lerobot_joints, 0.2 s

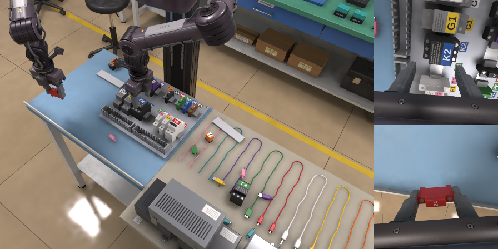R joints 81 53 -104 91 -68 -6 125, 479 -290 921, 0 0 -100, -5 100 0, 53. L joints 89 16 -117 105 -63 -8 -103, 372 32 925, 0 0 -100, -98 18 0, 63. Torso joints 850. Base. Camera 1050 465 1813, -57 -20 -80, -38 92 4
{"right_j1.pos": 80.5, "right_j2.pos": 52.6, "right_j3.pos": -104.1, "right_j4.pos": 91.1, "right_j5.pos": -68.0, "right_j6.pos": -6.4, "right_j7.pos": 124.9, "right_grip.pos": 48, "left_j1.pos": 89.5, "left_j2.pos": 15.8, "left_j3.pos": -117.5, "left_j4.pos": 105.1, "left_j5.pos": -63.1, "left_j6.pos": -7.8, "left_j7.pos": -102.7, "left_grip.pos": 58, "t1.pos": 849.9, "forward.pos": 0.0, "left.pos": 0.0, "turn_left.pos": 0.0}

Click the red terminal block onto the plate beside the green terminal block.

{"right_j1.pos": 82.3, "right_j2.pos": 50.7, "right_j3.pos": -103.9, "right_j4.pos": 98.6, "right_j5.pos": -71.0, "right_j6.pos": -7.7, "right_j7.pos": 122.2, "right_grip.pos": 39, "left_j1.pos": 91.4, "left_j2.pos": 24.3, "left_j3.pos": -119.7, "left_j4.pos": 107.0, "left_j5.pos": -61.4, "left_j6.pos": -7.3, "left_j7.pos": -107.6, "left_grip.pos": 58, "t1.pos": 849.7, "forward.pos": 0.0, "left.pos": 0.0, "turn_left.pos": 0.0}
